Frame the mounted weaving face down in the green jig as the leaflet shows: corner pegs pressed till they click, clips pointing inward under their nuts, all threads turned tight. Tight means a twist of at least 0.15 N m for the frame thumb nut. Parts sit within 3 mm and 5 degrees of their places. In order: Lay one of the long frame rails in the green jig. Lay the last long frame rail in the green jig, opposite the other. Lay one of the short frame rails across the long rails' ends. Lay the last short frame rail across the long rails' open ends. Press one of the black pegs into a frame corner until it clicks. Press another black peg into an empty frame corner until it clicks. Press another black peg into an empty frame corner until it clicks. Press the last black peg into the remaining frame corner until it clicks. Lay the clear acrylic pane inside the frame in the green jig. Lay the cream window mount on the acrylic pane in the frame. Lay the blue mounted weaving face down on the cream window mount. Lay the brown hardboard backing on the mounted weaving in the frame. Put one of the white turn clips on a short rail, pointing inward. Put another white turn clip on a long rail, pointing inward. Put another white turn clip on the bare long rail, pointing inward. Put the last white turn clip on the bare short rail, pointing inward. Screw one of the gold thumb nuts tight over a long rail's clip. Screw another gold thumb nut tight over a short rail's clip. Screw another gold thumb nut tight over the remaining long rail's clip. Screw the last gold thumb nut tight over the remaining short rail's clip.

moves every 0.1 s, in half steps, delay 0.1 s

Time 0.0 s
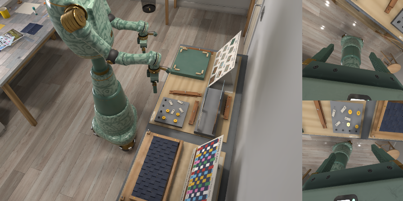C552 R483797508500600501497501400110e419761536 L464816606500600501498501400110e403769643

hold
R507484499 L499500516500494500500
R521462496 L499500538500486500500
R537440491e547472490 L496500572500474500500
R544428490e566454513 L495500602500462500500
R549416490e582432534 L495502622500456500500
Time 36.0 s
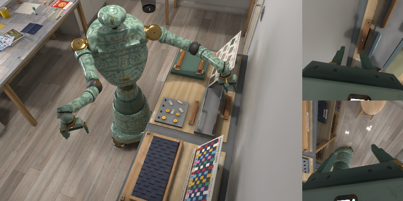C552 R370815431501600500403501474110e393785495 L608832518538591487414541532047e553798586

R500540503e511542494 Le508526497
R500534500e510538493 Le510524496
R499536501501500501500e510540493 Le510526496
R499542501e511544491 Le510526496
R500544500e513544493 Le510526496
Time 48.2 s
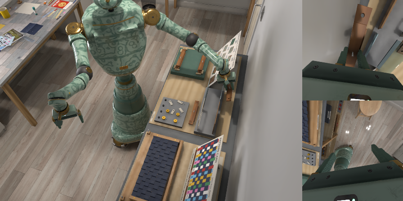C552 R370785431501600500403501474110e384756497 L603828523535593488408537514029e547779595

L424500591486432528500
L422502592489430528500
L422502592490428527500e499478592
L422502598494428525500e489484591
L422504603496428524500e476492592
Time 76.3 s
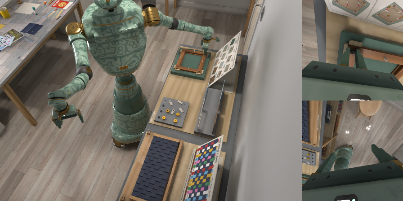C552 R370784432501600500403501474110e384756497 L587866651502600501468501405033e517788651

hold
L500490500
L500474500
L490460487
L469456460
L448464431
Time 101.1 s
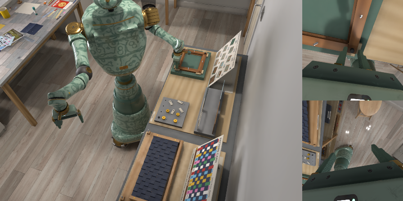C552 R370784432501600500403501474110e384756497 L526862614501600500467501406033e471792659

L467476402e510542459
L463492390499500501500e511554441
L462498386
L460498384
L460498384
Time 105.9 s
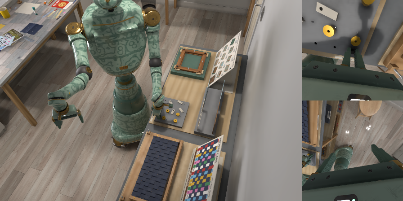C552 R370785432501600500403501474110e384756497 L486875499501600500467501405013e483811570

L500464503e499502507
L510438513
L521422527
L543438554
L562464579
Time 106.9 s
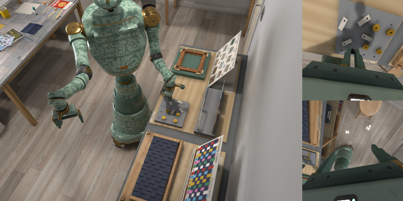C552 R370785432501600500403501474110e383756497 L511857529500600500467500406013e486817595

L579496599e530498575
L579496599e533494575
L579496596
L578494595
L578494597
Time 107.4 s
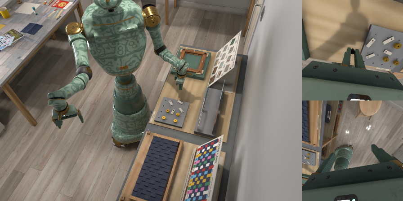C552 R370785432501600500403501474110e383756497 L532856554500600500467500406013e494815615

L577494596
L578494597
L578496597
L577496596
L577494596500500500500e520476540
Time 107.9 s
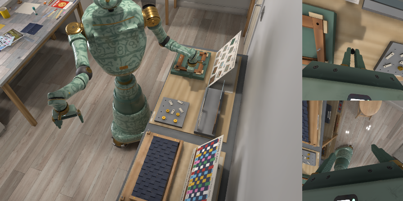C552 R370784432501600500403501474110e383756497 L552854579500600500467500406013e502809631

L578496595e518478532
L571508588e517482523
L560520576
L537530545
L514532517
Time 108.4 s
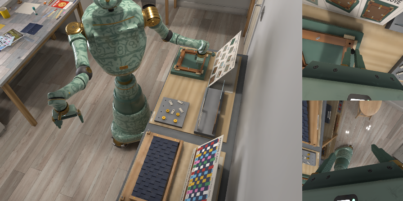C552 R370784432501600500403501474110e383756497 L569857600499600499467499406013e506804636

L500522503
L497508500
hold
hold
hold
hold
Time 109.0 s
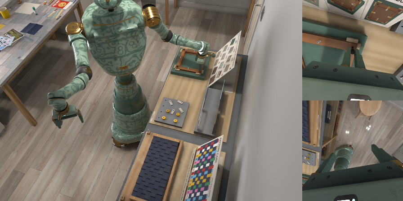C552 R370784432501600500403501474110e383756497 L569860600500600500467500406013e506805636

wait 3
L500502500
L501504499500500497500
L503506500
L501508501
L500510500
L500510500
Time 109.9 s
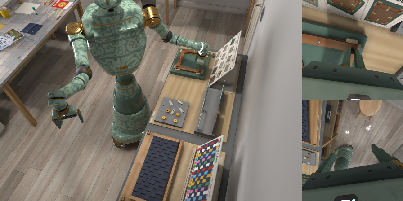C552 R370784432501600500403501474110e383756497 L569862600501600500467500406013e505805635

L500508500
L499508499
L499510499
L499512499
L499514499
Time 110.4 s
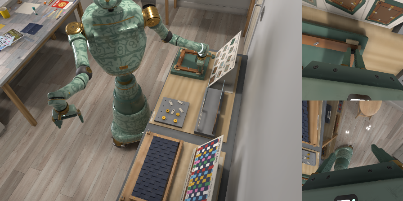C552 R370784432501600500403501474110e383756497 L570864600501600500467501406013e505806635

L499514499
L499516499
L499520499
L499518499
hold
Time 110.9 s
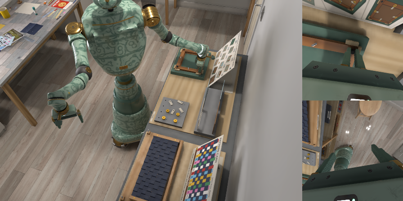C552 R370785432501600500403501474110e383756497 L570866600502600500467501406013e505806634

hold
L499504499
L499500499
hold
hold
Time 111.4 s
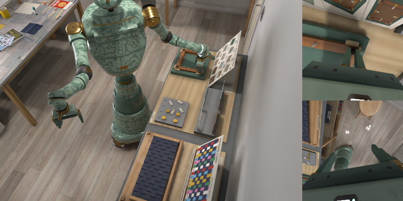C552 R370784432501600500403501474110e383756497 L570866600501600500467501406013e505806634

hold
L499500499500500500520
hold
hold
hold
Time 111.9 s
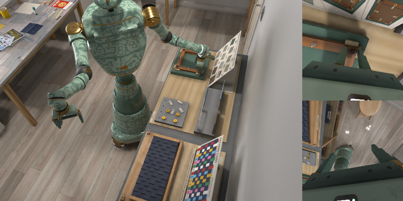C552 R370784432501600500403501474110e383756497 L569866600501600500467501406033e505806634

L500492500
L500478500
L497458506501508501500
L492440517504528501500
L485430527508548500500e502476541
L480430534510560501500
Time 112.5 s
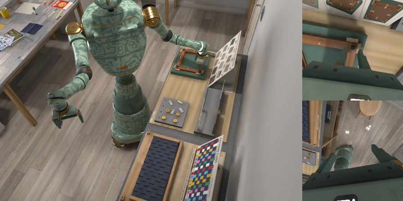C552 R370785432501600500403501474110e383756497 L568856602501600502455503411033e506802640

L482434535510564501500
L482436535511564503500
L482446530510556504500
L487458521507542504500e506474528
L492476514504524504500
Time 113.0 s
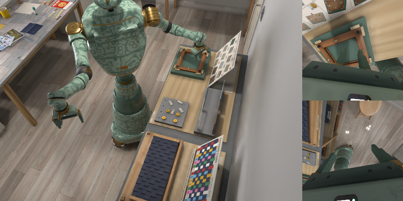C552 R370784432501600500403501474110e383756497 L563840610504599510416508447033e507793652

L496490507503510503500
hold
hold
hold
L500498500 B502499500
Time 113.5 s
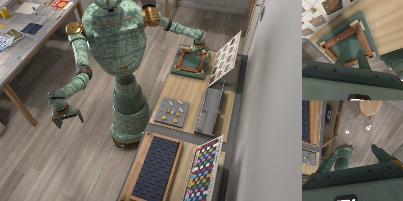C552 R370784432501600500403501474110e384756497 L563838611503599511412508454033e507792653

B506496499
B511493497
B515490496
B519488496
B524485495
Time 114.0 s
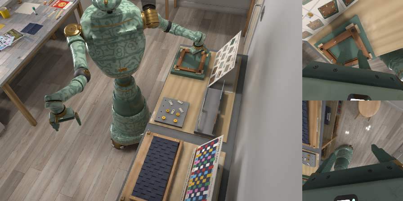C552 R366784425501600500403501475110e380756490 L560838603503599511411508454033e506792645

B527483494
B530481493
B531480493
B532480493
B533479493
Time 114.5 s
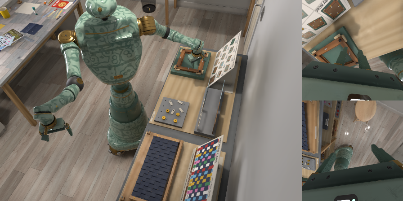C552 R356785409501600500403501478110e372756474 L555838582503599511410508456033e501792625

B533479493
B533479493
B530481493
L500500503 B528482493
B525484494
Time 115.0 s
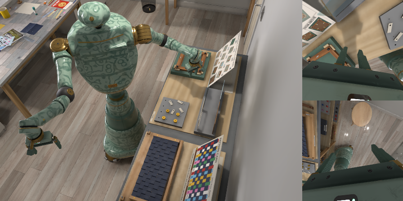C552 R345785392501600500402501480110e363756457 L549838559504599511409508459033e496792605

B522486495
B518489496
B514492497
B509495498
hold
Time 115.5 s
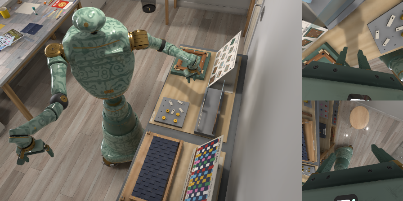C552 R340785383501600500402501481110e358756448 L545838548504599511409508460033e493792594

hold
hold
hold
hold
hold
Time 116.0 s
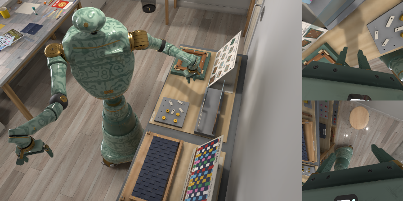C552 R340785383501600500402501481110e358756447 L545838548504599511409508460033e493792594

hold
L514494500500510500500
L531488494500522503497
L555480490501538504500
L574474489503552506500e557486469
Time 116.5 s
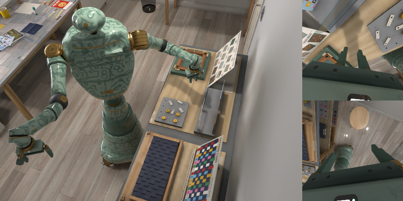C552 R340785383501600500402501481110e358756448 L551836547504599511404506474030e499790592

L586468487503562506500e562486460
L588468486501564507497e562484455
L585482486501560507500
L574498489501552504500
L544516493501534501500
